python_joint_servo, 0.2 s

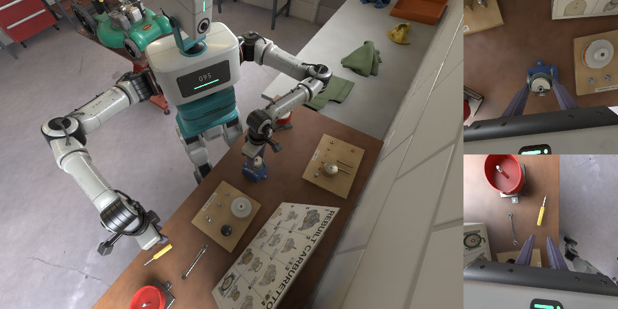R joints 115 46 -121 73 -70 84 -84, 545 -360 141, 0 0 -100, -96 -27 0, 32. L joints 88 26 -86 104 89 -94 105, 422 73 91, 0 0 -100, 46 -89 0, 62. Torso joints 396. Base. Camera 782 -146 864, -49 16 -86, 42 90 -7
right.servo_j([2.009, 0.802, -2.114, 1.281, -1.219, 1.458, -1.471])
right.gripper.move(0.032)
left.servo_j([1.531, 0.461, -1.494, 1.811, 1.551, -1.635, 1.827])
left.gripper.move(0.062)
torso.move(0.396)
base.move(0.000, 0.000, 0.000)

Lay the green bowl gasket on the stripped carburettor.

left.servo_j([1.531, 0.460, -1.494, 1.810, 1.551, -1.635, 1.827])
left.gripper.move(0.059)
